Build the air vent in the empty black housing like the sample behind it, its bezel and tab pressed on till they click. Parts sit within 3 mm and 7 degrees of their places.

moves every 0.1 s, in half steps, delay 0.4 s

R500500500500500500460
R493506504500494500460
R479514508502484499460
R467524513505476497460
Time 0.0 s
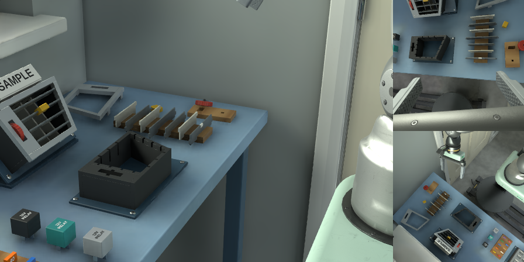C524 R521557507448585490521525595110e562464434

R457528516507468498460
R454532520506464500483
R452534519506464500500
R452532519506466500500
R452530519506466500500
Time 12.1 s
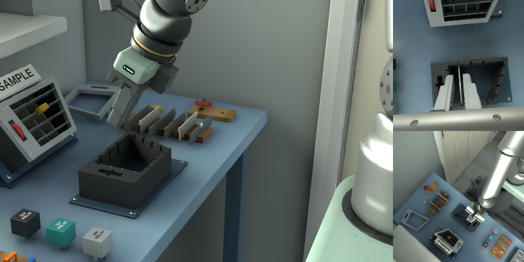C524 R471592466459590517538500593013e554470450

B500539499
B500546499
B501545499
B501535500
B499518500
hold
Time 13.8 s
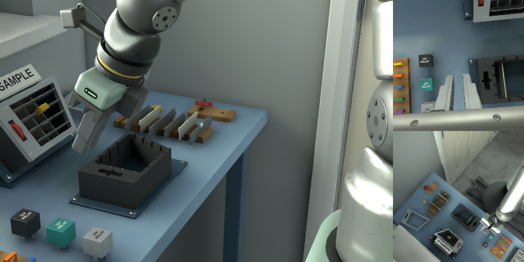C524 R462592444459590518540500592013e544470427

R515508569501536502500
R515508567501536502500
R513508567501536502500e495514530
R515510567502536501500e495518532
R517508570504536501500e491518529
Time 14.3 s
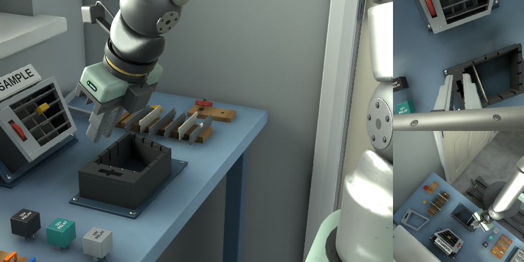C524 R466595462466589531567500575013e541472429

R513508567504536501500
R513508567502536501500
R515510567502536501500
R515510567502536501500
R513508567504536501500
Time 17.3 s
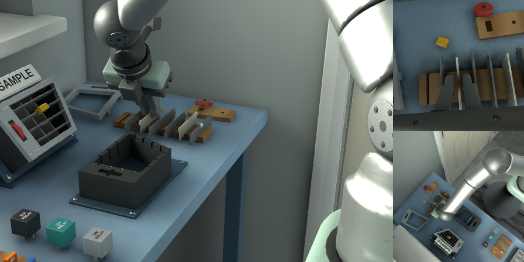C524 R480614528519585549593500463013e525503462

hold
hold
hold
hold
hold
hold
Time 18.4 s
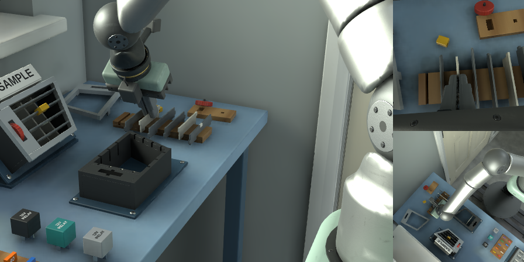C524 R480614528519585549593500463001e525503462

R501462498
R499440489500494500500
R499432477500484500500
R497446461500476500500e533450466
R494472450500468500500e530458469
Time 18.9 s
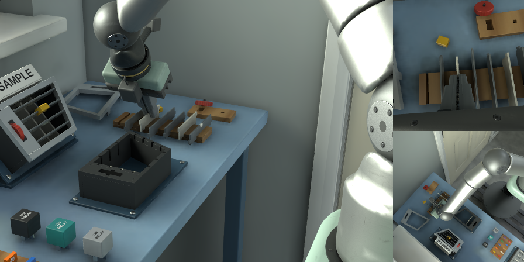C524 R480611528519585550593500464001e526501461

R493490446500464500500
R496498444500464500500
R494500444498464501500
R493500446498464501500
R495500446500464500500
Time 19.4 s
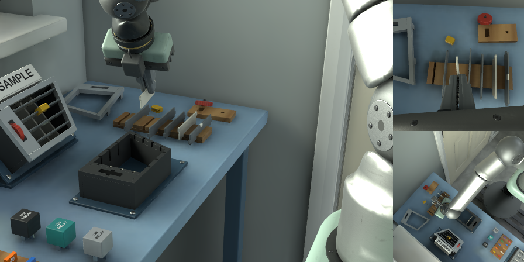C524 R479599518508585553599500484001e533488452

R494502444500464500500
R494502444499464502500
R493500446499464502500
R493500446500464500500e518484480
R496500444498464499500e519486485
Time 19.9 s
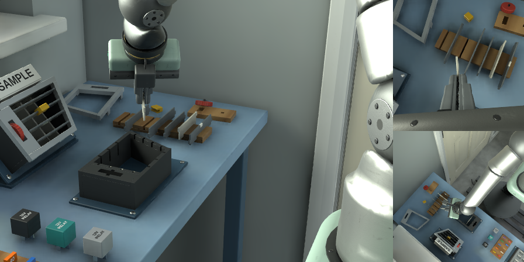C524 R477598504491585552599501516001e537482445

R495500446498466501500e519486485
R493500446499464502500
R494502444500464500500
R495506446498466499500
R494516458498474499500
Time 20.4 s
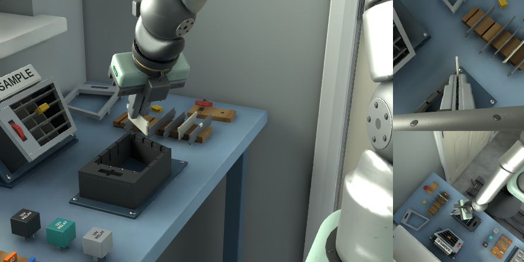C524 R476598487472585545585501552001e542476438

R495520474499482502500
R498514487
hold
hold
hold
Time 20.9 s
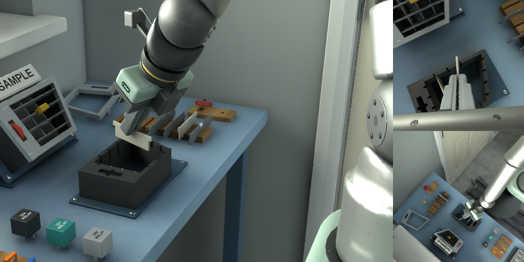C524 R474601473460585534566502575001e547477440

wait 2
R500502500
R502504501501498498500
R502506501498496499500
R502508501497494503500
R500510500497488503500
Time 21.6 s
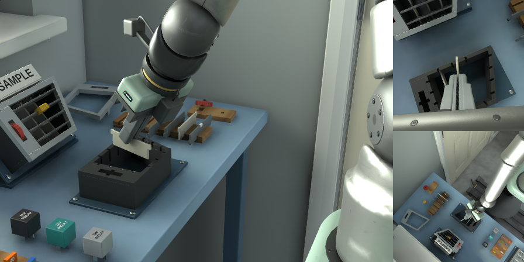C524 R474602472458585533565502576001e548477441

R498512499498478501500
R498512499500470500500
R500512500500468500500
R499510498500474500500
R499510498500482500500
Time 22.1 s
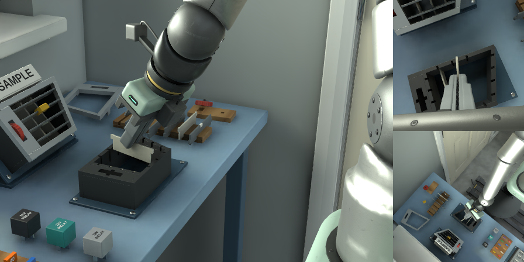C524 R474604472454585527556504583001e551480446

R500510500
R500506500500496500500
R500504500
R500502500
hold
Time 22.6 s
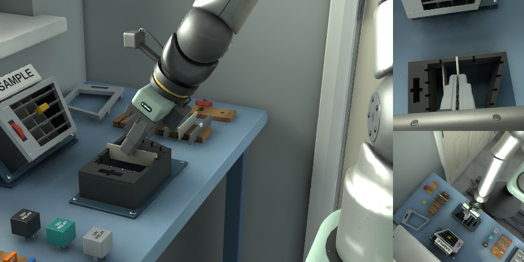C524 R474607472450585517538504592001e554484451

R499500502
hold
R501500502
hold
R501500504
R501502502500500500500
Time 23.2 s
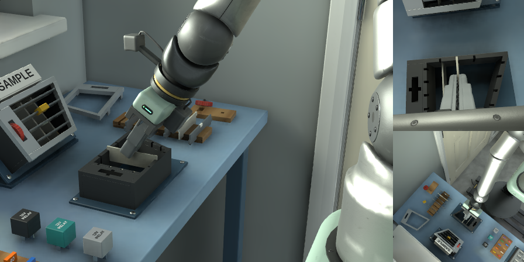C524 R474608472450585516537504593001e554484451

R501506502
R499510502
R499512502502500499500
R499512502504500499500
R500512500504500499500
R500512500502500499500
R500512500502500499500
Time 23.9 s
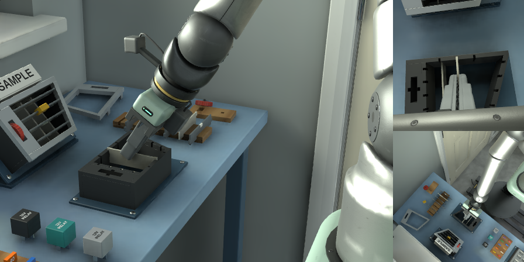C524 R474609472450585516538505593001e555485452

R500510500502500499500
R500506500502500499500
hold
R500502500
hold
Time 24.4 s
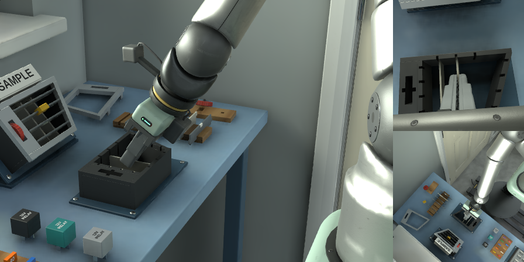C524 R474612472451585519538501593001e554488455

R500502500500500500511
hold
hold
R500488500
R500470500
R503450503500504500500
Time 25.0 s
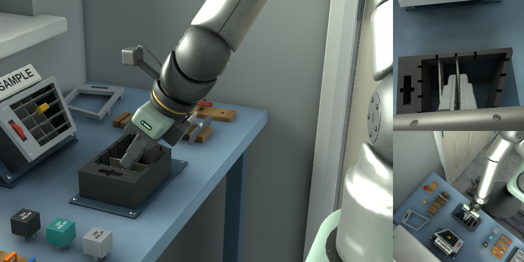C524 R474613472451585520538500593012e554488456

R505434510500510500500
R510448522500520500500
R514474531500530500500
R518494539500534500500
R519502539500536500500
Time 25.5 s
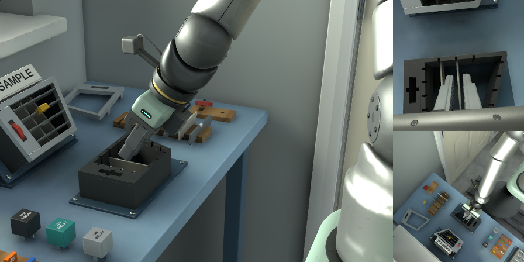C524 R475605473451585521540500592012e553479444

R521504540500536500500
R519504539501536498500
R519504539501536498500
R519504539500536500500
R522504538500536500500
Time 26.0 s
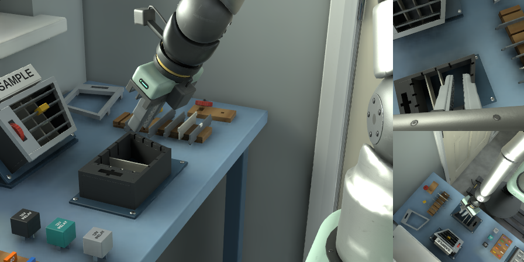C524 R479600482459585534565500576012e549476439

R520504537501536498500
R518504539502536499500
R519504539502536501500
R519504539500536500500
R520504537500536500500
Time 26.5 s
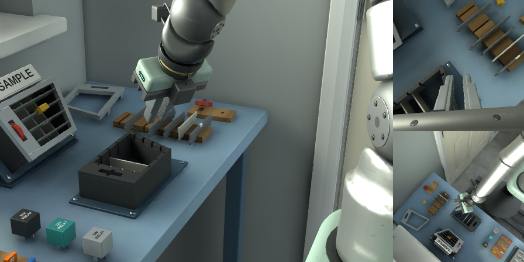C524 R485601493474585546587500549012e542477439

R519504539500536500500
R519504539500536500500
R518504539501536498500
R518504539501536498500
R519504539500536500500
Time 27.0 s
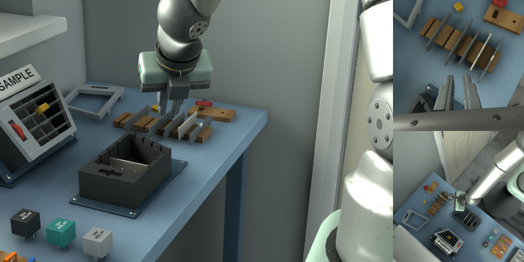C524 R490602504491585552599500516012e538480443

R520504537502536501500e496522526
R517502534502534501500
R515502532500528500500
R511502520500518500500
hold
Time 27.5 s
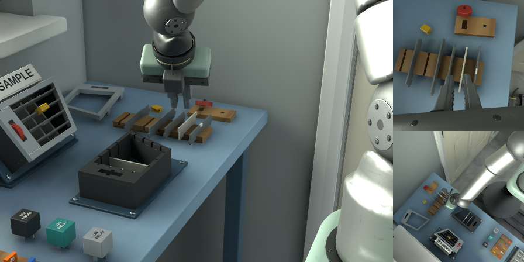C524 R495603514509585552599500484012e536484448

hold
R500510500
R499522502
R499534502501502498500
R500540500
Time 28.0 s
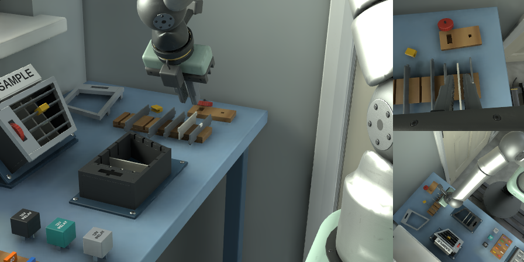C524 R498604521519585549593500463012e535488452

R500536500
R502524501
R500512500
R498506499
hold
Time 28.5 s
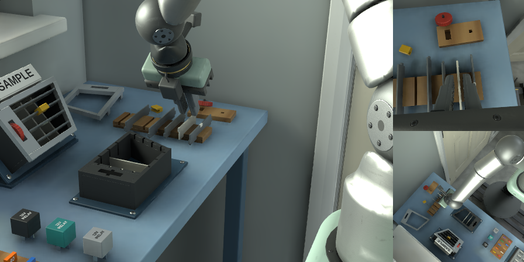C524 R498611521520584549593499463012e532492455

hold
R500500500500502500487
hold
hold
hold
